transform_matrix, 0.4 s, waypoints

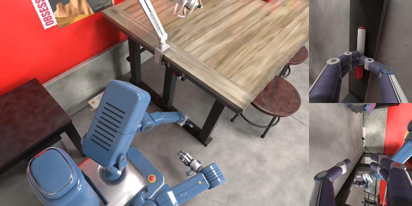R 490 -107 174, 0 97 -25, 0 25 97, 46, tips 0 -32 145, 12 31 147, -12 31 147. L 775 76 67, 50 -1 -87, -87 -4 -50, 0, tips 0 6 144, 12 -9 146, -12 -10 147. Camera -26 -311 1491, 43 40 -81, 71 -70 3
right matrix: -1.000 -0.001 0.000 0.490 0.000 0.253 0.968 -0.107 -0.001 0.968 -0.253 0.174; gripper: 0.046; thumb: 0.000 -0.032 0.145; index: 0.012 0.031 0.147; middle: -0.012 0.031 0.147
left matrix: 0.028 -0.867 0.497 0.775 -0.999 -0.040 -0.013 0.076 0.032 -0.497 -0.867 0.067; gripper: 0.000; thumb: 0.000 0.006 0.144; index: 0.012 -0.009 0.146; middle: -0.012 -0.010 0.147

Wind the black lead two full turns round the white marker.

right matrix: -1.000 0.000 0.000 0.490 0.000 0.253 0.967 -0.107 0.000 0.967 -0.253 0.173; thumb: 0.000 -0.032 0.146
left matrix: 0.004 -0.871 0.491 0.763 -0.999 -0.023 -0.031 0.075 0.038 -0.490 -0.871 0.064; thumb: 0.000 0.004 0.143; index: 0.012 -0.005 0.145; middle: -0.012 -0.006 0.145
